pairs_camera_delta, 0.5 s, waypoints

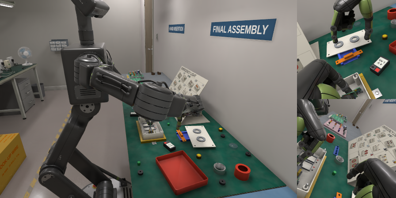R 142 109 918, -11 78 61, -3 -62 79, 51, tips 15 2 124, 15 92 125, 6 43 74, -10 40 66, -21 39 60. L 9 127 968, 6 100 7, -98 7 -16, 0, tips 15 -41 124, 17 -53 125, 7 -45 63, -10 -42 56, -22 -41 51. Base. Camera 564, -1 -93 -37

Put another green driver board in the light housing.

R: position x=+0 y=-1 z=+1 grip=-1 thumb thumb_x=+0 thumb_y=+0 thumb_z=+0 index index_x=+0 index_y=+0 index_z=+0 middle middle_x=+0 middle_y=+0 middle_z=-1 ring ring_x=+0 ring_y=+0 ring_z=+0 little little_x=+0 little_y=+0 little_z=+0 | L: position x=-4 y=+11 z=-11 rotation rx=-0.1 ry=+0.0 rz=+0.1 thumb thumb_x=+1 thumb_y=-10 thumb_z=-4 index index_x=+1 index_y=+9 index_z=-3 middle middle_x=+0 middle_y=+0 middle_z=+0 ring ring_x=+0 ring_y=+1 ring_z=+0 little little_x=+0 little_y=+0 little_z=+0 | base forward=+0 left=+0 turn_left=+0.0
